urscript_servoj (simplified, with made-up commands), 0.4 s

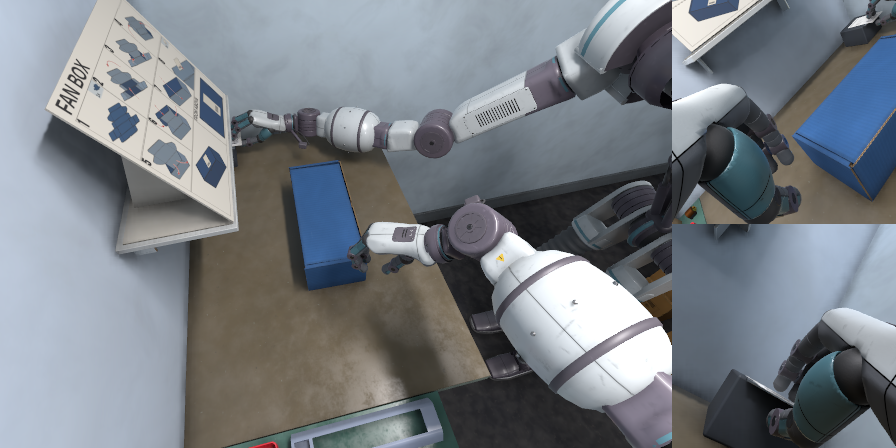R joints 63 17 29 42 101 -35 -107, 994 -576 77, 85 1 -53, 53 0 85, 20, tips 22 36 153, 30 77 154, 6 75 154. L joints 108 53 -97 128 35 -56 68, 653 70 208, 19 -9 -98, -89 40 -21, 26, tips 21 -34 153, 30 -81 155, 5 -82 155. Torso joints 475. Base. Camera 776 444 846, -6 -61 -79, -99 14 -3
right: servoj([1.1022, 0.3019, 0.5052, 0.7399, 1.7613, -0.6022, -1.8665])
right: rq_move(213)
right: set_thumb([0.022, 0.036, 0.153])
right: set_index([0.030, 0.077, 0.154])
right: set_middle([0.006, 0.075, 0.154])
left: servoj([1.8800, 0.9231, -1.7001, 2.2323, 0.6074, -0.9836, 1.1940])
left: rq_move(198)
left: set_thumb([0.021, -0.034, 0.153])
left: set_index([0.030, -0.081, 0.155])
left: set_middle([0.005, -0.082, 0.155])
set_torso([0.475])
set_base([0.000, 0.000, 0.0000])

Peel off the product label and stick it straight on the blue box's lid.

right: servoj([1.1031, 0.3021, 0.5057, 0.7378, 1.7618, -0.6026, -1.8679])
right: rq_move(232)
right: set_thumb([0.021, 0.040, 0.153])
right: set_index([0.030, 0.070, 0.154])
right: set_middle([0.006, 0.072, 0.154])
left: rq_move(199)
left: set_thumb([0.021, -0.035, 0.153])
set_base([0.000, 0.000, -0.0001])
